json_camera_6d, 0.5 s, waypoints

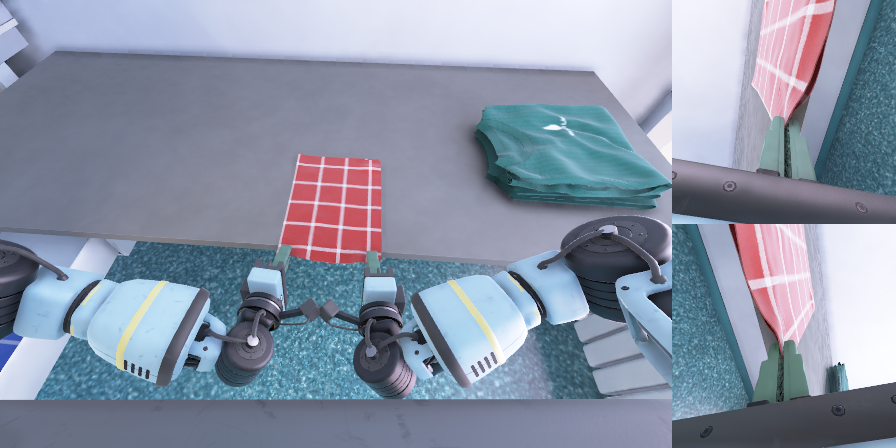R 70 68 577, 1 -62 78, 0 -78 -62, 3. L -100 57 585, 15 -61 78, -4 78 63, 3. Base. Head 0 54. Camera 1266, 0 -58 -81
{"right": {"position": [0.070, 0.068, 0.577], "rotation": [-1.000, -0.006, 0.007, 0.001, -0.783, -0.623], "gripper": 0.003}, "left": {"position": [-0.100, 0.057, 0.585], "rotation": [0.988, 0.124, -0.090, -0.041, 0.779, 0.625], "gripper": 0.003}, "base": [0.000, 0.000, 0.000], "head": [-0.001, 0.951]}

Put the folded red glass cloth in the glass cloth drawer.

{"right": {"position": [0.070, 0.049, 0.550], "rotation": [-1.000, -0.009, 0.003, 0.006, -0.862, -0.507], "gripper": 0.000}, "left": {"position": [-0.099, 0.036, 0.560], "rotation": [0.989, 0.122, -0.080, -0.062, 0.850, 0.523], "gripper": 0.001}, "base": [0.000, 0.000, 0.000], "head": [-0.001, 0.950]}
